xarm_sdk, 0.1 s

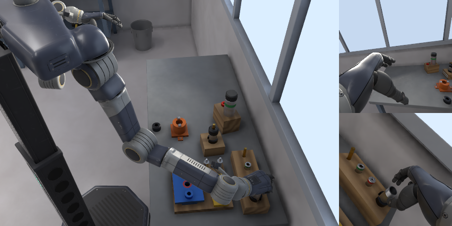R 382 -641 123, 33 -9 -94, 91 -24 35, 45, tips 15 17 124, 24 76 125, 6 76 125, -10 40 66, -22 39 60. L 402 230 381, 21 -61 -76, -87 23 -43, 96, tips 15 12 123, 21 -106 124, 4 -106 125, -13 -107 122, -28 -104 102. Base. Camera -222 -862 1085, 47 53 -71, 73 -68 -3
right.set_servo_cartesian([382.3, -641.3, 122.5, 159.7, 0.1, 74.9])
right.set_gripper_position(394)
right.move_thumb(15.3, 16.7, 124.3)
right.move_index(23.6, 76.4, 125.4)
right.move_middle(6.2, 76.1, 125.1)
right.move_ring(-9.7, 40.0, 66.3)
right.move_little(-21.5, 39.2, 59.7)
left.set_servo_cartesian([402.3, 229.8, 381.5, -150.7, -29.1, -120.1])
left.set_gripper_position(850)
left.move_thumb(15.0, 12.0, 123.1)
left.move_index(21.1, -105.6, 124.2)
left.move_middle(4.0, -106.2, 125.3)
left.move_ring(-12.6, -106.9, 121.5)
left.move_little(-28.2, -104.4, 102.2)
base.move(0.0, 0.0, 0.0)

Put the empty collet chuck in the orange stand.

right.set_servo_cartesian([382.0, -641.4, 103.6, 159.6, 0.2, 74.8])
right.set_gripper_position(322)
right.move_thumb(15.3, 20.7, 124.3)
right.move_index(23.6, 71.4, 125.4)
right.move_middle(6.2, 71.1, 125.1)
right.move_ring(-9.8, 40.1, 66.6)
right.move_little(-20.5, 39.3, 59.7)
left.set_servo_cartesian([402.3, 229.7, 381.5, -150.6, -29.1, -120.1])
base.move(0.1, 0.0, 0.0)
